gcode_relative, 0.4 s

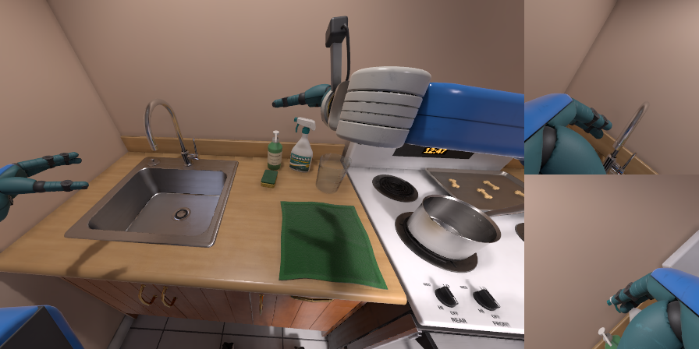R 542 -50 440, 69 66 -29, 67 -74 -10, 96, tips 15 -12 123, 21 106 124, 4 106 125. L 424 428 321, 71 -66 -23, -69 -71 -9, 96, tips 15 12 123, 21 -106 124, 4 -106 125. Base. Camera 139 12 556, 78 3 -63, 4 -100 1

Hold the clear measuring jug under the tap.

T1 G91 G1 X-0.1 Y-2.1 Z-0.1 A-0.2 B0.1 C0.0 S96.0
T2 G91 G1 X-0.4 Y-2.1 Z0.2
M100 (base) -17.8 -53.5 -9.5
